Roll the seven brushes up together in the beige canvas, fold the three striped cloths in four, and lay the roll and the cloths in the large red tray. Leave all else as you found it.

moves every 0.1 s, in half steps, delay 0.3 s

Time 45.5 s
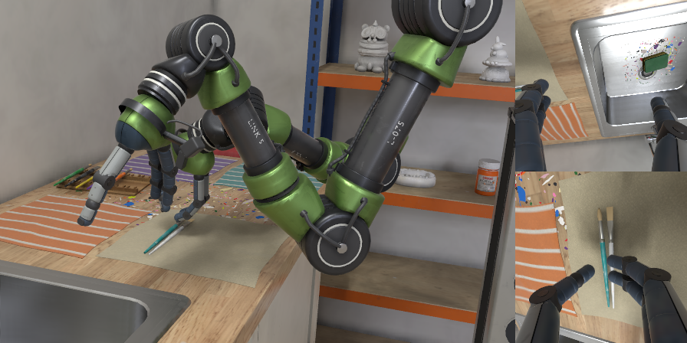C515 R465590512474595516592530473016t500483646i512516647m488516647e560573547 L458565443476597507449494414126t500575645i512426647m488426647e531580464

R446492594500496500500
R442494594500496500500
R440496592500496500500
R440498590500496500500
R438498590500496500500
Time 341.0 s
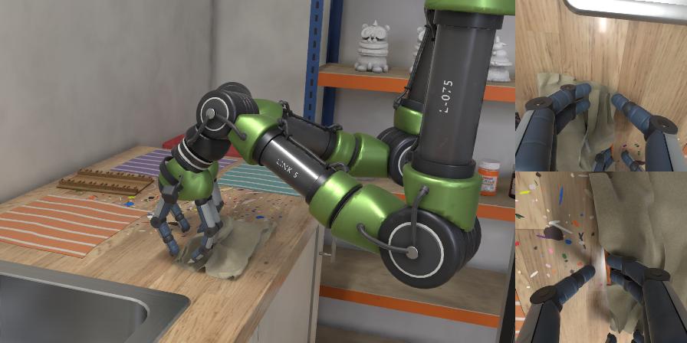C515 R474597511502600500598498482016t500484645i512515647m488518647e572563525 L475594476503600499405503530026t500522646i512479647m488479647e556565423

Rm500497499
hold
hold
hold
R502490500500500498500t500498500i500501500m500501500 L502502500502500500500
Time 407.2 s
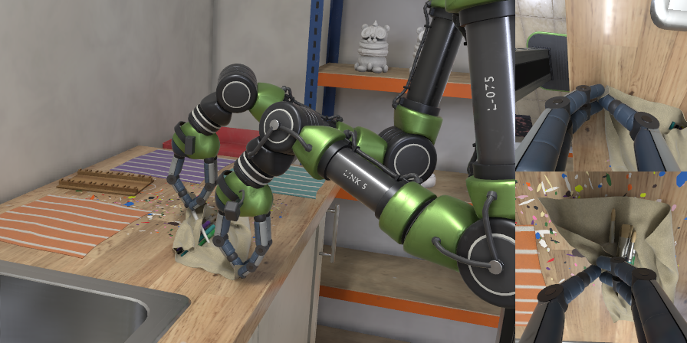C515 R473589522497600501598503480000t500491645i512503646m488504647e572563526 L498597467502600499405502530000t500504646i512496647m488497647e575561405

Ri500495498m500493497
Rt500507497
Rt500508496i500494497m500492496
Rt500509496i500493497m500491496
Ri500494497m500492496
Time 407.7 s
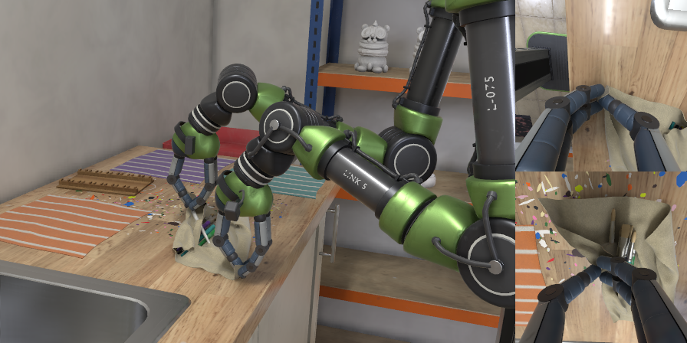C515 R473589522497600501598503480000t500492645i512503646m488504647e572563526 L498597467502600499405502530000t500504646i512496647m488497647e575561405

Rt500505498i500497499m500495498
hold
hold
Ri500496498m500494497
Rt500506497i500495498m500493497
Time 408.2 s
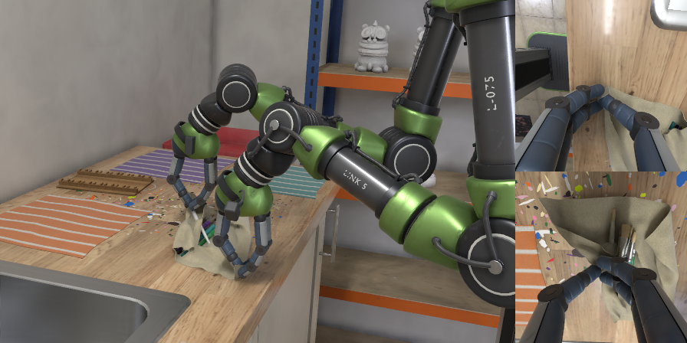C515 R473589522497600501598503480000t500492645i512503646m488504647e572563526 L498597467502600499405502530000t500504646i512496647m488497647e575561405

Rt500507497
Rt500508496i500494497m500492496
Rt500506498i500496498m500494497
Rt500505498
Rm500495498
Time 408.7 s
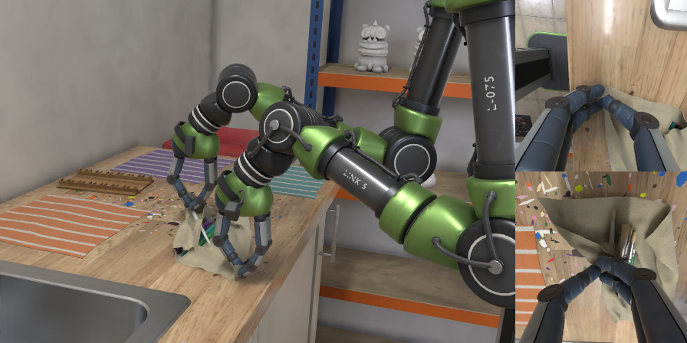C515 R473589522497600501598503480000t500491645i512503646m488504647e572563526 L498597467502600499405502530000t500504646i512496647m488497647e575561405

Rm500494498
Rt500506497m500494497
Rt500507497i500495498m500493497
Rt500508497m500492497
Rt500506497i500496498m500494497
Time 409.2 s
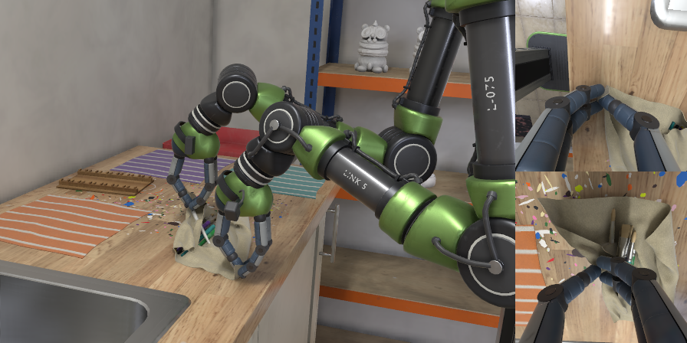C515 R473589522497600501598503480000t500491645i512503646m488504647e572563526 L498597467502600499405502530000t500504646i512496647m488497647e575561405

Rt500505498
Rt500506497
Rt500507497i500495498m500493497
Rt500508497
Rt500505498i500497499m500495498
hold
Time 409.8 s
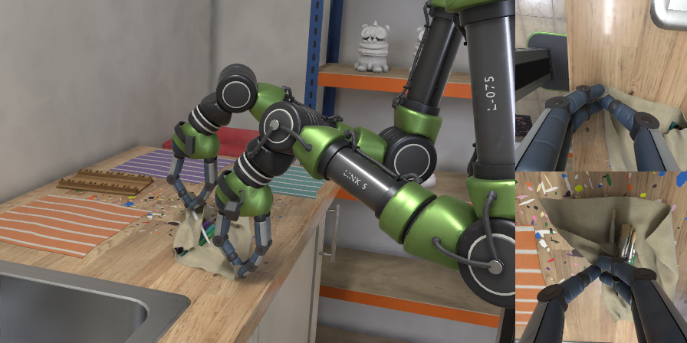C515 R473589522497600501598503480000t500491645i512503646m488504647e572563526 L498597467502600499405502530000t500504646i512496647m488497647e575561405

Ri500496498m500494498
Rt500506497m500494497
Rt500507497i500495498m500493497
Rt500508497i500494498m500492497
R500496502t500507497i500495498m500493497 L502502500
R498492502t500505498i500497498m500495497 L502504500
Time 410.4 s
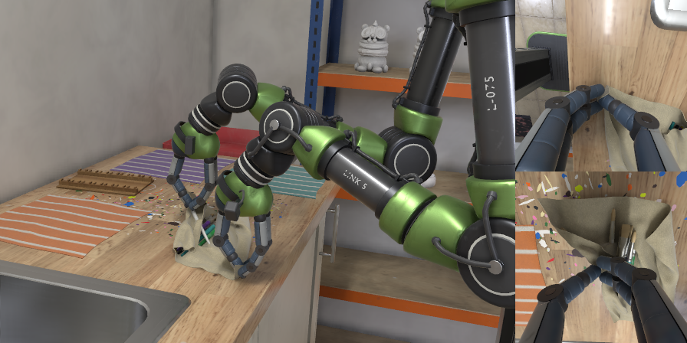C515 R473589522497600501598503480000t500491645i512503646m488504647e572563526 L498597467502600499405502530000t500504646i512496647m488497647e575561405

R496488504t500506498i500496498m500494497
R496488504t500507497 L502504500
Rt500508497i500495498m500493497
Ri500494497m500492496
R500496500
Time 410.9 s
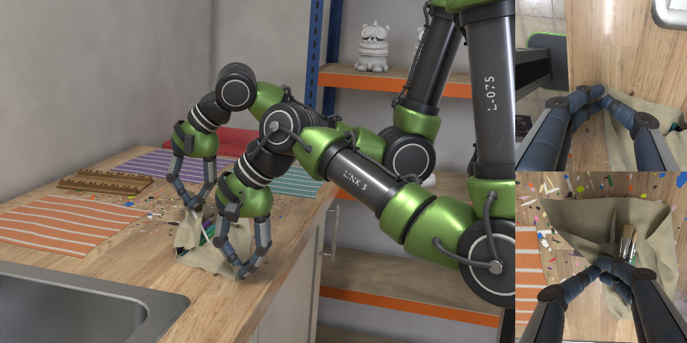C515 R472588522497600501598503480000t500491645i512503646m488504647e572563526 L498597467502600499405502530000t500504646i512496647m488497647e575561405

Rt500505498i500496499m500494498
hold
hold
Rt500506498i500496498
Rt500507497i500495497m500493497
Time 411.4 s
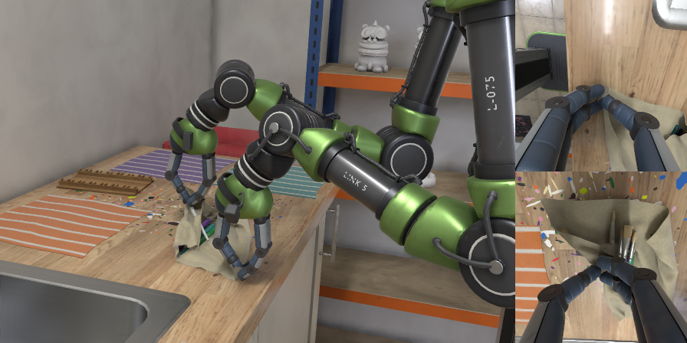C515 R471587522497600501598503480000t500492645i512503646m488504647e571563526 L498598467502600499405502530000t500504646i512496647m488497647e575561405

Rt500508496 Lt500488492i500510494m500509494
Rt500509496i500494497m500492496 Lt500503498i500496498m500495498
Ri500493497m500491496 Lt500515500i500487500m500484500
Rt500510496i500492497 Lt500517501i500484500m500485500
Rt500511495i500492496m500490495 Lt500516501i500486501m500484501
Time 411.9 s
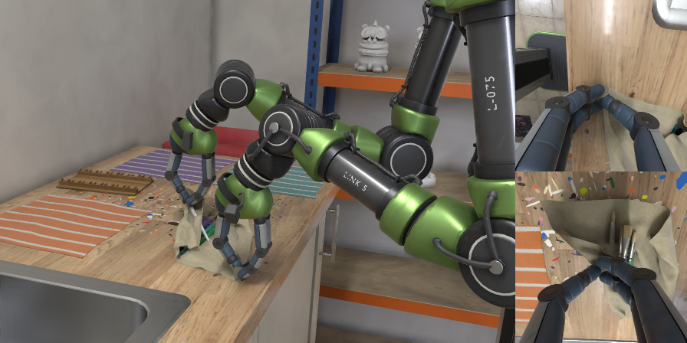C515 R471587522497600501598503480000t500492645i512503646m488504647e571563526 L498598467502600499405502530000t500505645i512496647m488497647e575561405

Rt500512495i500491496m500489495 Lt500507500i500493500m500493500
Rt500513494 Lt500501500
Ri500490495m500488494
Rt500514493m500487494
Ri500489495
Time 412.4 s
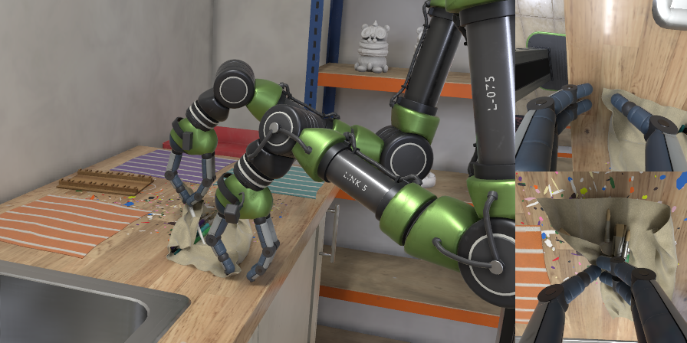C515 R471587522497600501598503480000t500492645i512502646m488504647e571563526 L498598467502600499405502530023t500521645i512481646m488481646e575561405

hold
hold
hold
L502498500
L502490500
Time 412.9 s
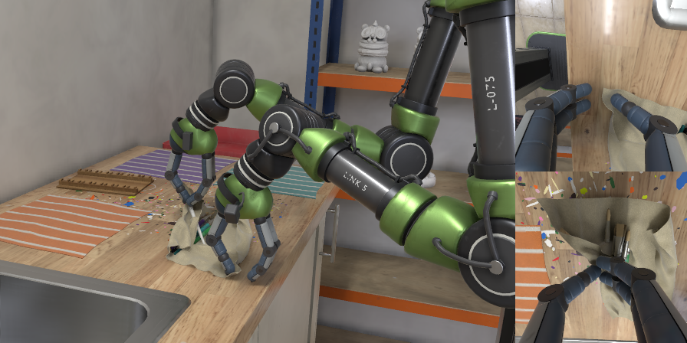C515 R471587522497600501598503480000t500492645i512502646m488504647e571563526 L498598467502600499405502530024t500521645i512480646m488480646e575561405

L502482500
L502470500
L502460502
L496450506504494498500
L491446513506490498500
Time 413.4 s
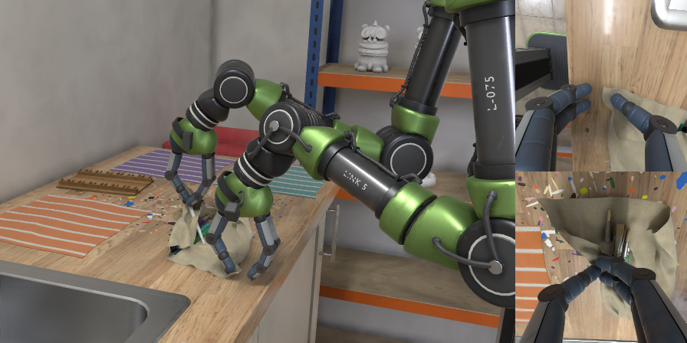C515 R471587522497600501598503480000t500492645i512502646m488504647e571563526 L498596467502600499405502530024t500521645i512480646m488480646e575561405

R502500500 L480450523508486497500
L472456532508486497500
L465464540508486495500
L463472543508488495500
L465480540506490498500
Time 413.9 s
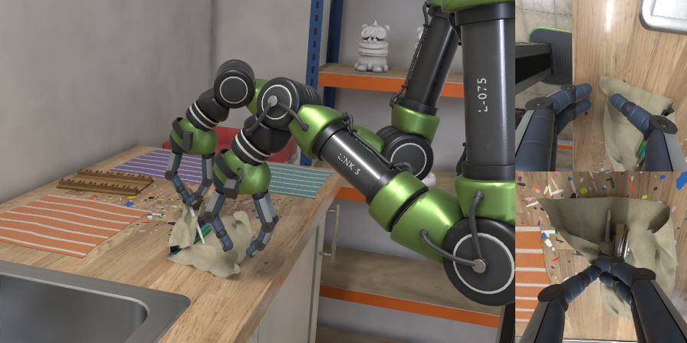C515 R471587522497600501598503480000t500492645i512502646m488504647e571563526 L496587469503600502403502526024t500521645i512480646m488480646e571563409

L468486536506492500500
L476492530504494500500
L482494523
L489496513502496500500
hold
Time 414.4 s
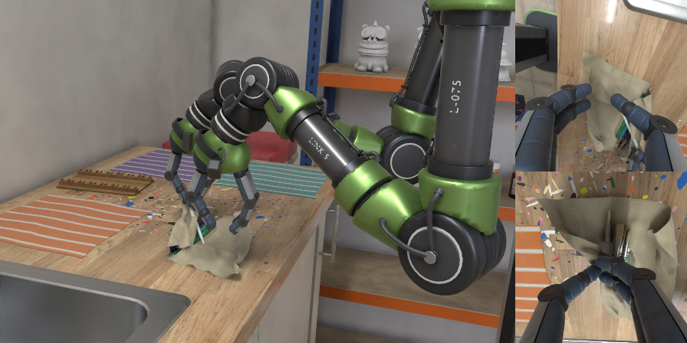C515 R471587522497600501598503480000t500492645i512502646m488504647e571563526 L488582477505600507402503518024t500521645i512480646m488480646e561565419

L500498502
L502500500500500500500
hold
hold
R502498500 L502498500
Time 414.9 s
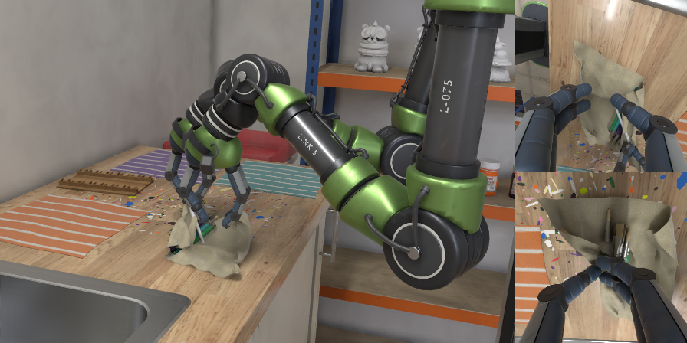C515 R471587522497600501598503480000t500492645i512502646m488504647e571563526 L486581480505599509401503516024t500521645i512480646m488480646e557565421

hold
hold
hold
hold
hold
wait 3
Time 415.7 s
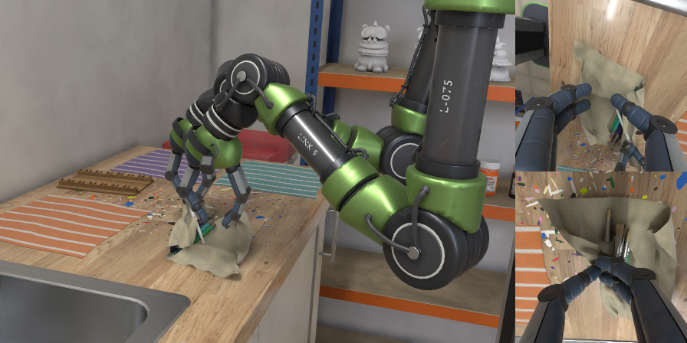C515 R471587522497600501598503480000t500492645i512502646m488504647e571563526 L486581480505599509401503516024t500521645i512480646m488480646e557565421

hold
hold
hold
hold
hold
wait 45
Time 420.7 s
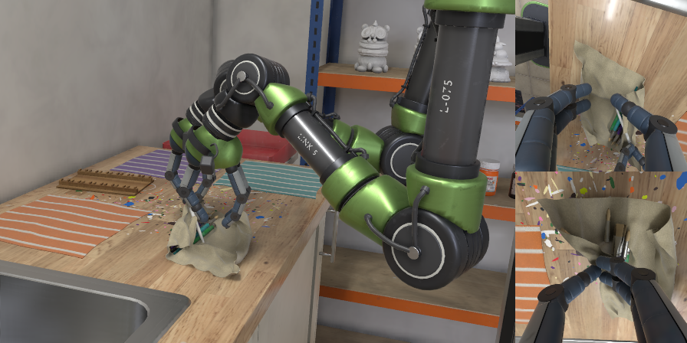C515 R471587522497600501598503480000t500492645i512502646m488504647e571563526 L486581480505599509401503516024t500521645i512480646m488480646e557565421

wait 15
R506496498
R508492497
R512488495
R516486493
R518486493
R518486493
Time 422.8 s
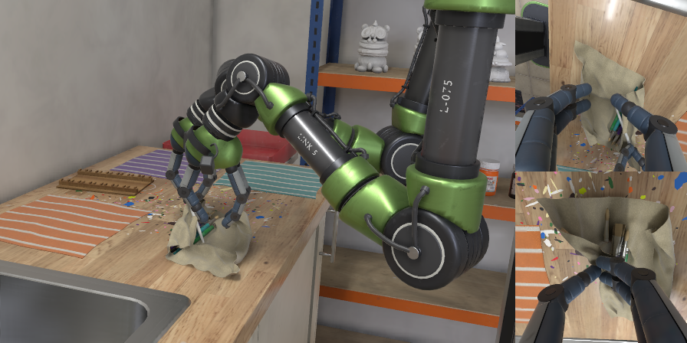C515 R472587522497600501598503480000t500492645i512502646m488504647e571563526 L486581480505599509401503516024t500521645i512480646m488480646e557565421

R516486493
R516486493
R514486493t500512494i500491495m500489494
R514486495t500510495i500493496m500491495
hold
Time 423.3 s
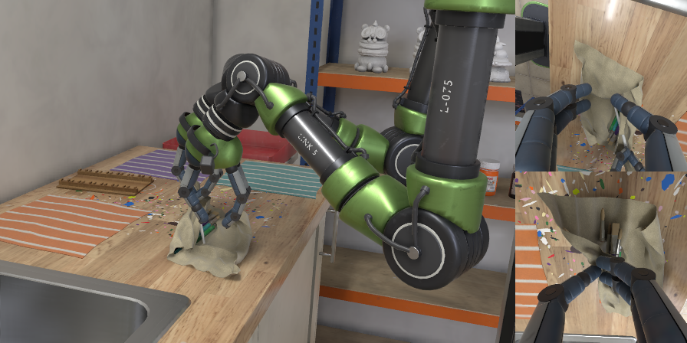C515 R475584521497600501598503480000t500492645i512502646m488504647e573563526 L486581480505599509401503516024t500521645i512480646m488480646e557565421

R506494498t500511495m500490495
Ri500492496
hold
Rm500489495
Rt500512495i500491496
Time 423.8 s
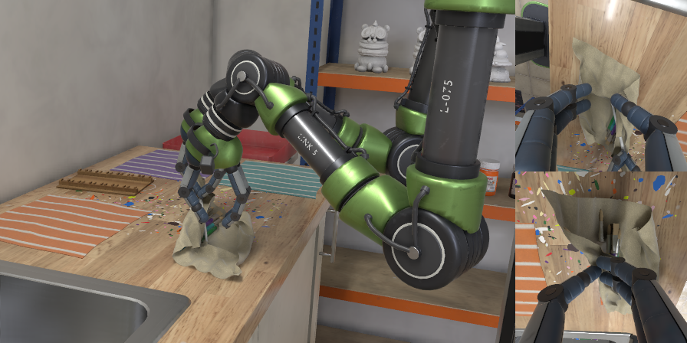C515 R477582520497600501598503480000t500492645i512503646m488504647e573564526 L486581480505599509401503516024t500521645i512480646m488480646e557565421

hold
hold
Rt500512494m500488495
R502498500498500500500t500513494i500490496
R502498500494502500500i500490495m500488494 L494498500500502500500
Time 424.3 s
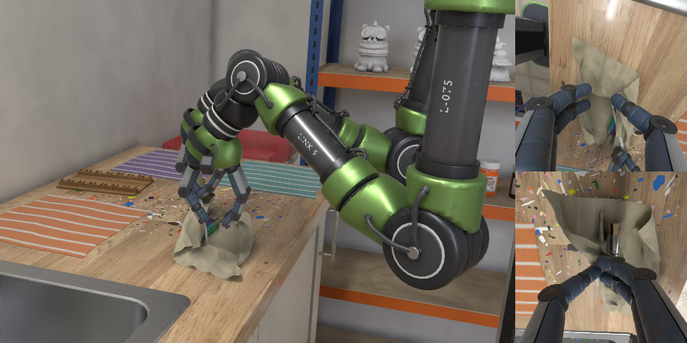C515 R477582520497600501598503480000t500492645i512503646m488504647e573564526 L486581480505599509401503516024t500521645i512480646m488480646e557565421

R502498500490504503500 L484494499502506500500
R502498502480506505500t500514493i500490495m500487494 L468492502502510500500
R504500504474506508500i500489495 L454492507504514502500
R504500504468508508500 L445494516504516502500
R504500504468508508500 L439498520504516502500
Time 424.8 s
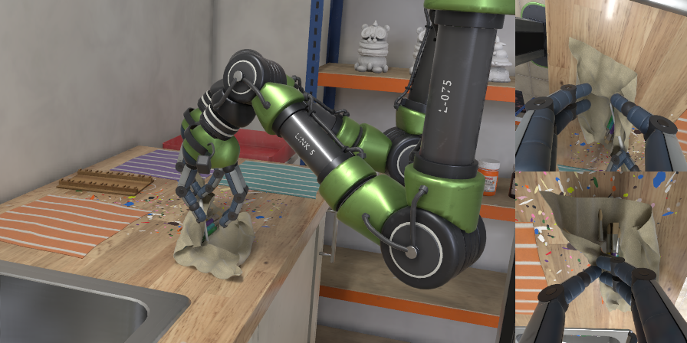C515 R477582520497600499598503479000t500492645i512502646m488504647e573564526 L485581481505599509401503517024t500521645i512480646m488480646e557565422

R502498504470508508500 L440506526504516502500
R502498502472508508500 L444514532506514502500
R504500502476506506500 L452518535504512502500
R504498500480506505500 L458520535504510502500
R502498502484504505500 L470518530504508502500
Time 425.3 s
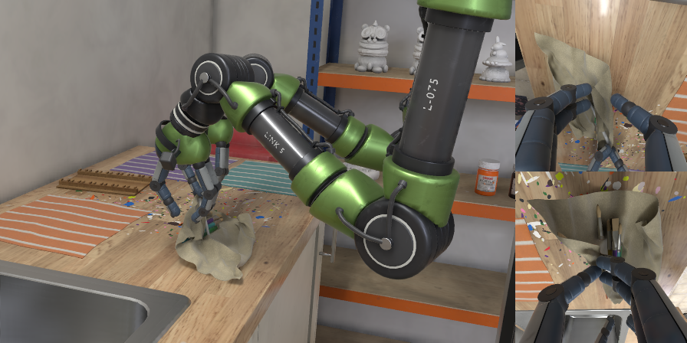C515 R477582520491597479596503473000t500492645i512502646m488504647e578564528 L474580484506599511404503527024t500521645i512480646m488480646e549565428

R502500500488502503500 L479514521502506500500
R502500500 L489508513502504500500
hold
hold
hold
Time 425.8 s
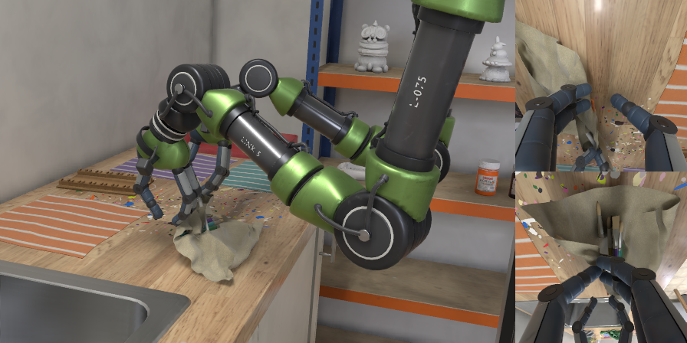C515 R477582520486593466595503469000t500492645i512502646m488504647e581565529 L465585491507599513406502535024t500521645i512480646m488480646e543564432

hold
hold
hold
hold
hold
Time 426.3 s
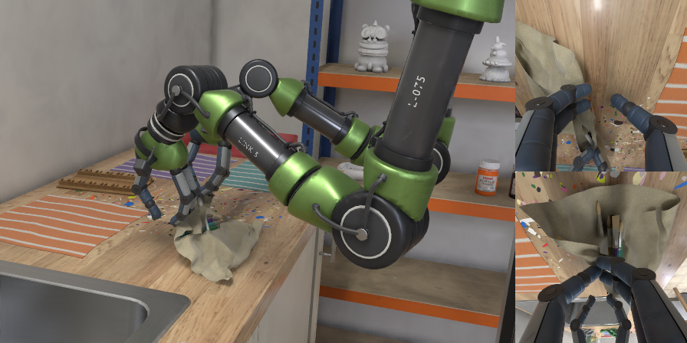C515 R477582520486593465595503469000t500492645i512502646m488504647e581565529 L464585491507599513406502535024t500521645i512480646m488480646e542564432

hold
hold
hold
hold
hold
hold
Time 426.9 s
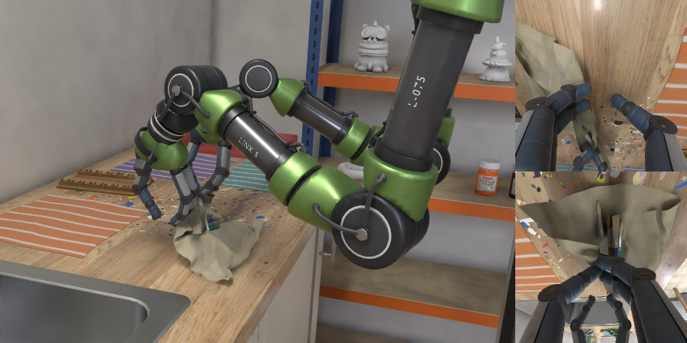C515 R477582520486593465595503469000t500492645i512502646m488504647e581565529 L464585491507599513406502535024t500521645i512480646m488480646e543564432

hold
hold
hold
hold
hold
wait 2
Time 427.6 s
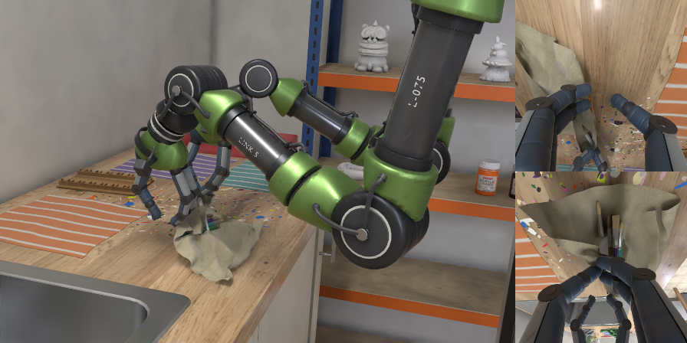C515 R477582520486593465595503469000t500492645i512502646m488504647e581565529 L464585491507599513406502535024t500521645i512480646m488480646e543564432

hold
hold
hold
hold
hold
hold
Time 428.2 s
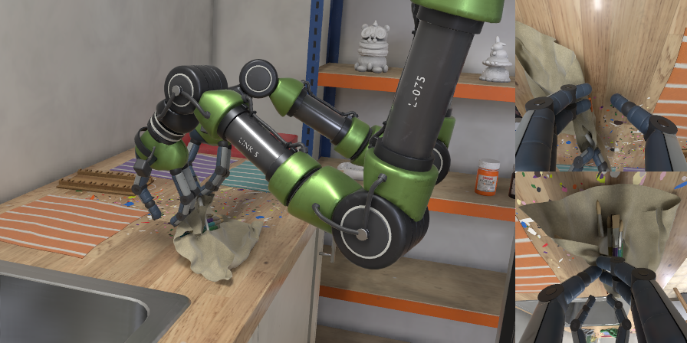C515 R477582520486593465595503469000t500492645i512502646m488504647e581565529 L464585491507599513406502535024t500521645i512480646m488480646e543564432

hold
hold
hold
hold
hold
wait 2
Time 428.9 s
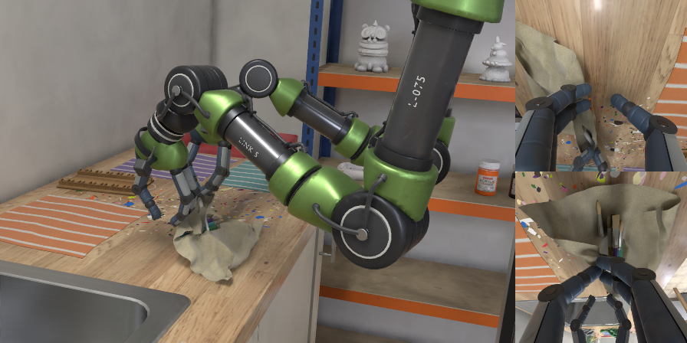C515 R477582520486593465595503469000t500492645i512502646m488504647e581565529 L464585491507599513406502535024t500521645i512480646m488480646e543564432

hold
hold
hold
hold
hold
hold
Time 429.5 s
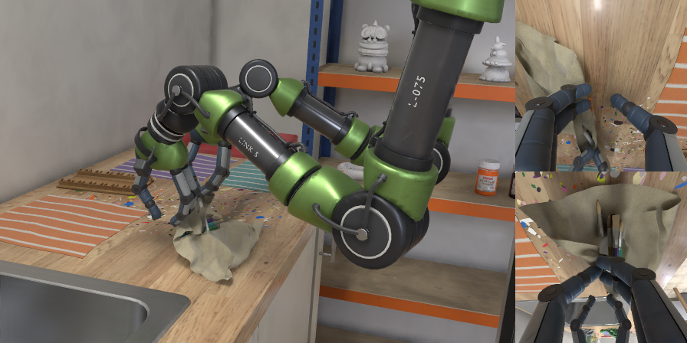C515 R477582520486593465595503469000t500492645i512502646m488504647e581565529 L464585491507599513406502535024t500521645i512480646m488480646e543564432

hold
hold
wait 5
L507500508498498502500t500496500i500504500m500504500
L511502513494494502500
L518504523490492503500i500504500m500504500
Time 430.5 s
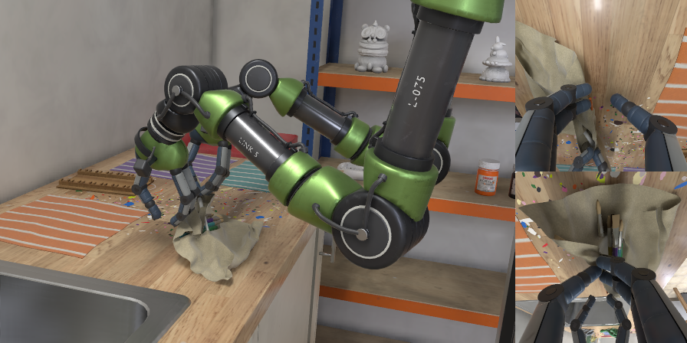C515 R477582520486593465595503469000t500492645i512502646m488504647e581565529 L464585491507599513406502535024t500521645i512480646m488480646e543564432

L522506527488490503500t500496498i500503499m500503499
L522506529488490503500t500499500i500501500m500501500
L520504527488490503500t500495498i500503499m500504499
L518504523490492503500t500490497i500507498m500508498
L515502519492492503500t500487494i500510496m500510496
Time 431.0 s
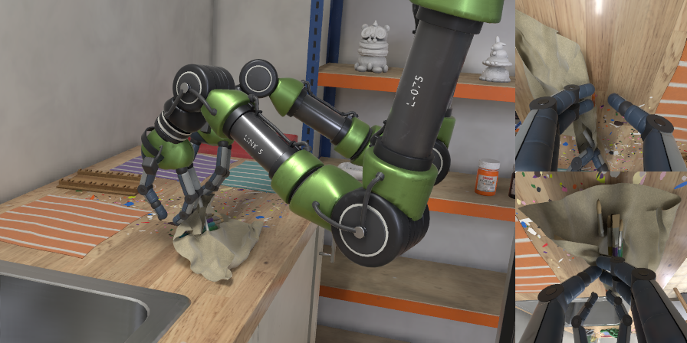C515 R477582520486593465595503469000t500492645i512502646m488504647e581565529 L466586494505599509405502532016t500517645i512484646m488484646e543563434

L511502511t500504502i500498501m500497501
hold
Lm500493503
hold
hold
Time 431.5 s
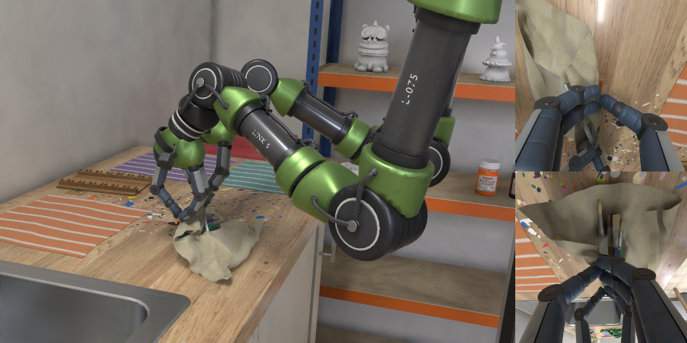C515 R477583520486593465595503469000t500492645i512502646m488504647e581565529 L470587499503600503403502526000t500507641i512491644m488491644e542563436

hold
hold
hold
hold
hold
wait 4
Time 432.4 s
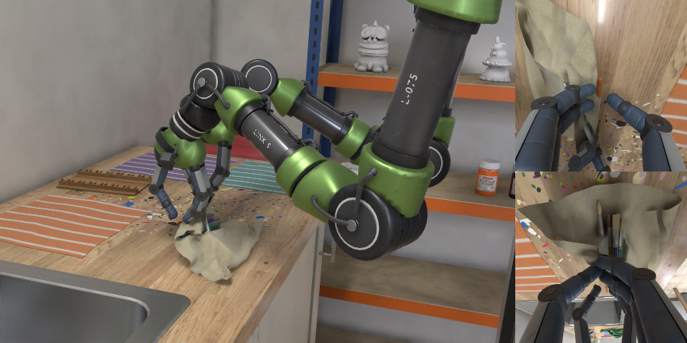C515 R477582520486593465595503469000t500492645i512502646m488504647e581565529 L470587499503600503403502525014t500516645i512485646m488485646e542563436

hold
hold
L502502494494500502500
L501504490490500503500
L501506488488500503500
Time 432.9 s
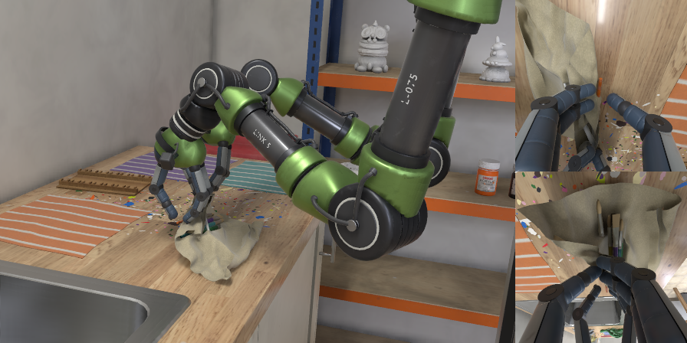C515 R477582520486593465595503469000t500492645i512502646m488504647e581565529 L470587499503600503403502525014t500516645i512485646m488485646e542563436

L499504488488500503500
hold
L500500496494500502500
L502500498
hold
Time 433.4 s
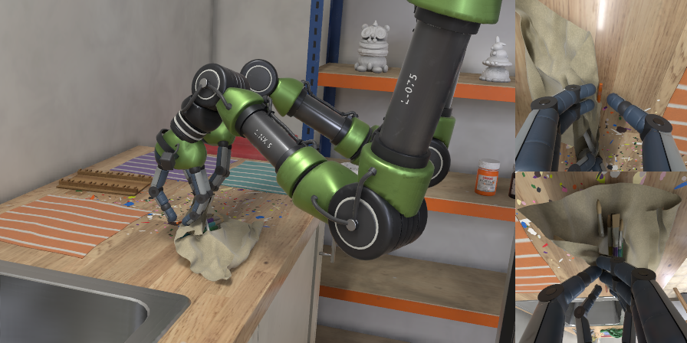C515 R477582520486593465595503469000t500492645i512502646m488504647e581565529 L469588497501600497403502525014t500516645i512485646m488485646e542563437

hold
hold
hold
Lt500495500i500504500m500505500
hold
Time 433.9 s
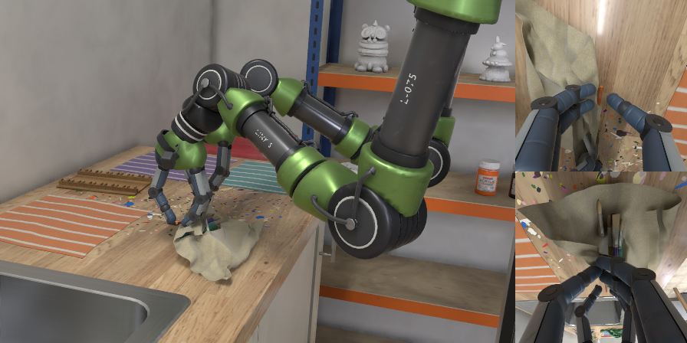C515 R477582520486593465595503469000t500492645i512502646m488504647e581565529 L469588497500600494403502525014t500516645i512485646m488485646e542563437

Li500504500m500505500
Lt500495500i500504500m500505500
Lt500495500i500504500m500505500
Lt500495500i500504500m500505500
Lt500495500i500504500m500505500
Lt500495500i500504500m500506500
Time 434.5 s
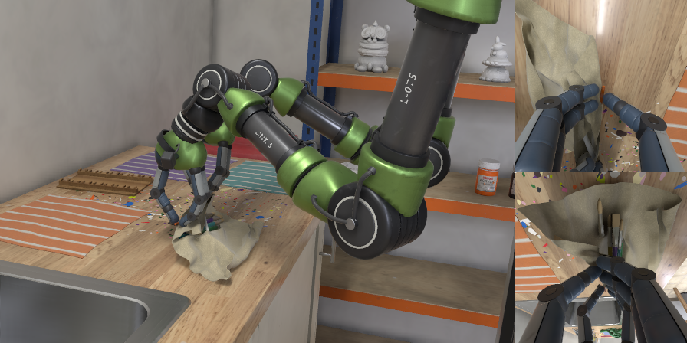C515 R477582520486593465595503469000t500492645i512502646m488504647e581565529 L469588497500600494403502525004t500511645i512489646m488490647e542563437

Lt500495500i500505500m500506499
Li500505500m500507499
Lt500497499i500505500m500504498
Lt500495497i500502499m500506497
Lt500489495i500505497m500510495
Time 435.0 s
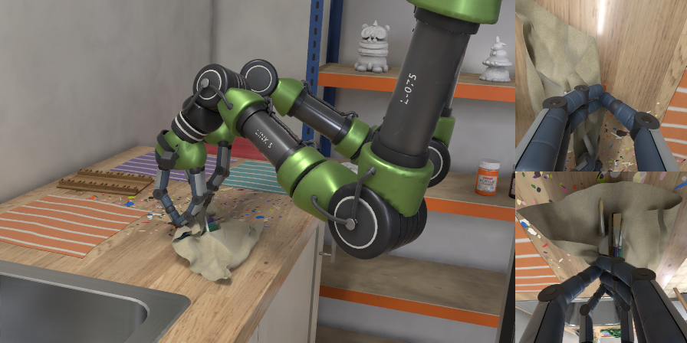C515 R477583520486593465595503469000t500492645i512502646m488504647e581565529 L469588497500600494403502525000t500506647i512495647m488494648e542563437

Lt500484492i500509495m500514494
Lt500483492i500510495m500515493
hold
hold
hold
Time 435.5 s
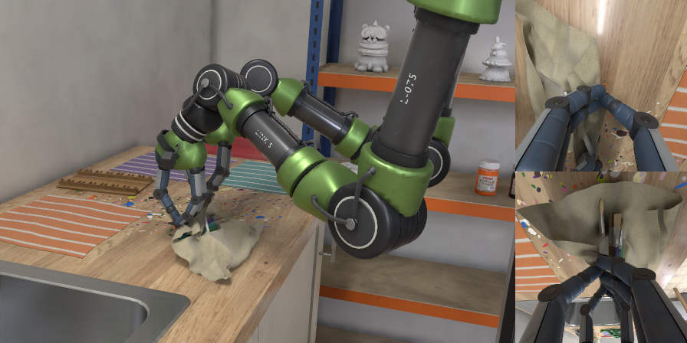C515 R477583520486593465595503469000t500492645i512502646m488504647e581565529 L469588497500600494403502525000t500504646i512497646m488494648e542563437

hold
hold
hold
hold
hold
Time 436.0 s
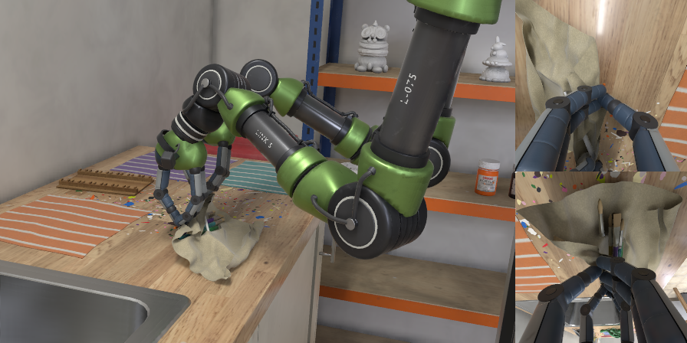C515 R477583520486593465595503469000t500492645i512502646m488504647e581565529 L469588497500600494403502525000t500504646i512498646m488494648e542563437

hold
hold
hold
hold
hold
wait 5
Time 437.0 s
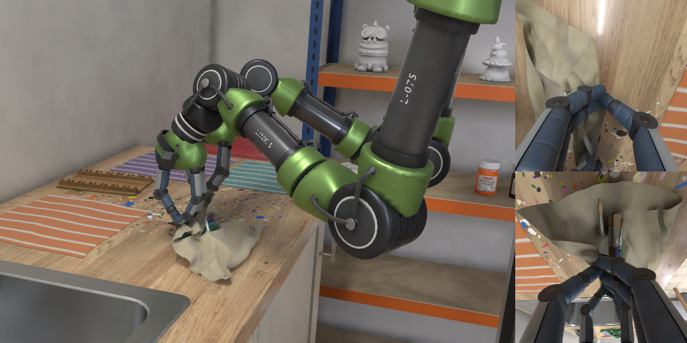C515 R477583520486593465595503469000t500492645i512502646m488504647e581565529 L469588497500600494403502525000t500504646i512498646m488494648e542563437

hold
hold
hold
hold
hold
hold
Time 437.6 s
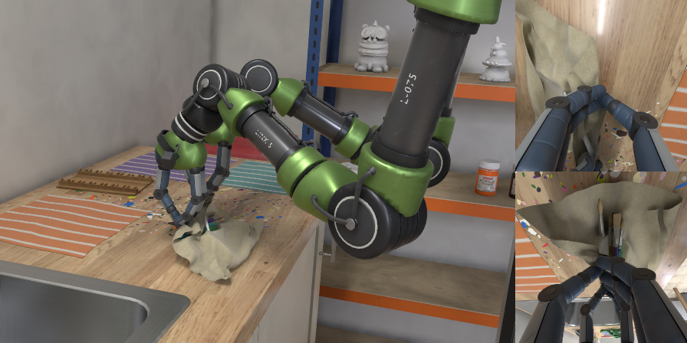C515 R477583520486593465595503469000t500492645i512502646m488504647e581565529 L469588497500600494403502525000t500504646i512498646m488494648e542563437

hold
hold
hold
hold
hold
hold
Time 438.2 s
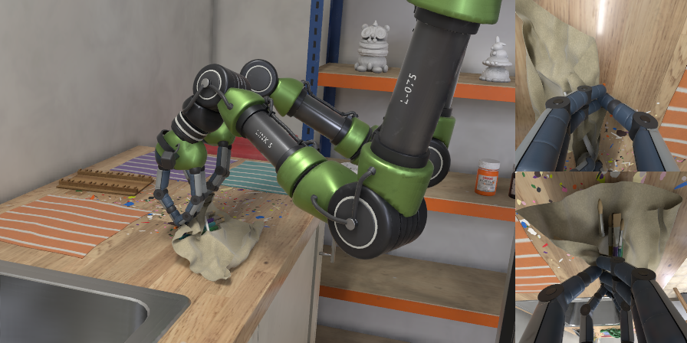C515 R477583520486593465595503469000t500492645i512502646m488504647e581565529 L469588497500600494403502525000t500504646i512498646m488494648e542563437

hold
hold
hold
hold
hold
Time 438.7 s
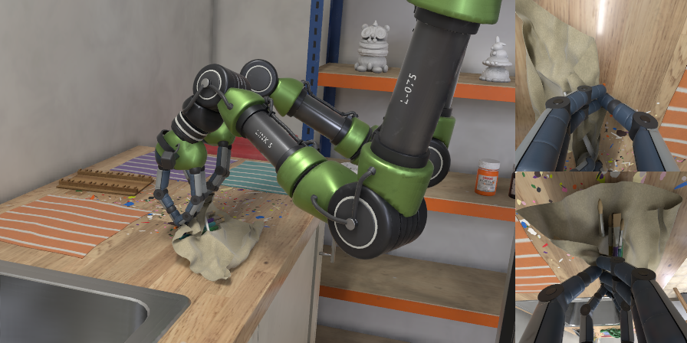C515 R477583520486593465595503469000t500492645i512502646m488504647e581565529 L469588497500600494403502525000t500504646i512498646m488494648e542563437

hold
hold
hold
hold
hold
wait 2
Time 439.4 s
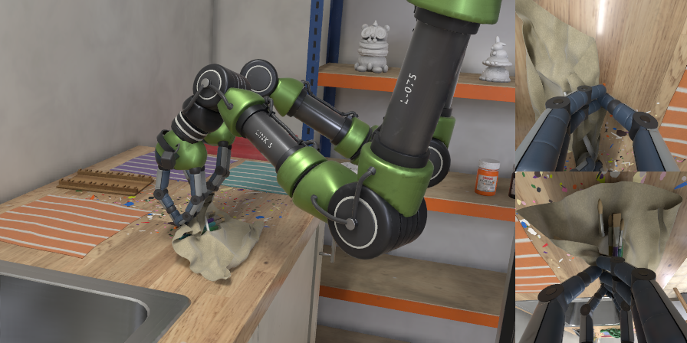C515 R477583520486593465595503469000t500492645i512502646m488504647e581565529 L469588497500600494403502525000t500504646i512498646m488494648e542563437

hold
hold
hold
hold
hold
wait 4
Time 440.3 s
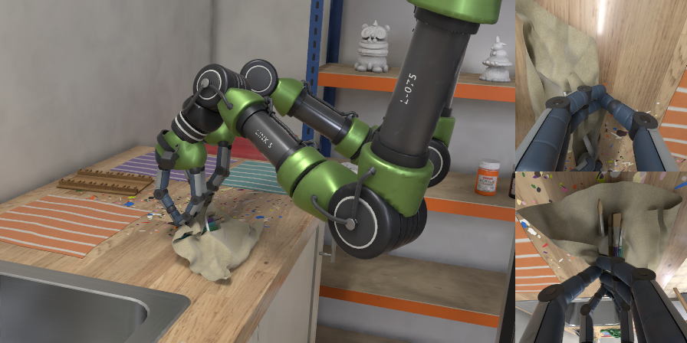C515 R477583520486593465595503469000t500492645i512502646m488504647e581565529 L469588497500600494403502525000t500504646i512498646m488494648e542563437

hold
hold
hold
hold
Lt500491494i500504497m500510495
